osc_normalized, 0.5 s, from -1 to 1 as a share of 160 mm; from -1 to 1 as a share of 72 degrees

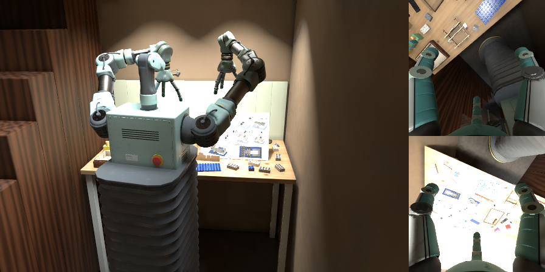R 525 -203 480, 0 0 -100, 0 100 0, 142, tips 0 -82 147, 71 41 147, -71 41 147. L 442 100 438, 0 0 -100, 0 -100 0, 142, tips 0 82 147, 71 -41 147, -71 -41 147. Base. Camera -1046 -514 810, 91 25 -34, 26 -97 -1

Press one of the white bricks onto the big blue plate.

[-0.002, 0.000, 0.001, 0.000, 0.000, 0.000, -1.00, 0.000, 0.000, 0.000, 0.000, 0.000, 0.000, 0.000, 0.000, 0.000, -0.002, 0.000, 0.001, 0.000, 0.000, 0.000, -1.00, 0.000, 0.000, 0.000, 0.000, 0.000, 0.000, 0.000, 0.000, 0.000, 0.688, -0.359, 0.049]
